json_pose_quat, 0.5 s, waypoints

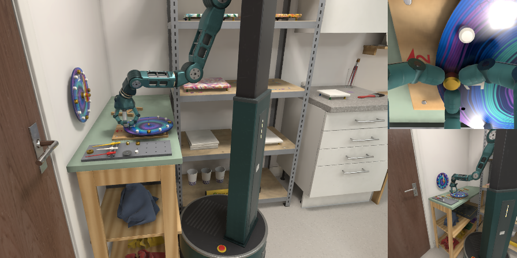R 389 311 894, -1 0 -100, -99 -16 1, 18, tips 0 -18 135, 15 8 136, -15 9 136. Base. Camera -448 1109 1330, 47 -80 -38, -86 -50 0
{"arm": {"position": [0.389, 0.311, 0.894], "rotation": [0.001, 0.761, -0.649, -0.003], "gripper": 0.018, "thumb": [0.000, -0.018, 0.135], "index": [0.015, 0.008, 0.136], "middle": [-0.015, 0.009, 0.136]}, "base": [0.000, 0.000, 0.000]}

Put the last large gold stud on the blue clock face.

{"arm": {"position": [0.372, 0.322, 0.920], "rotation": [0.000, 0.758, -0.653, -0.003], "gripper": 0.034, "thumb": [0.000, -0.025, 0.137], "index": [0.022, 0.013, 0.137], "middle": [-0.022, 0.013, 0.136]}}
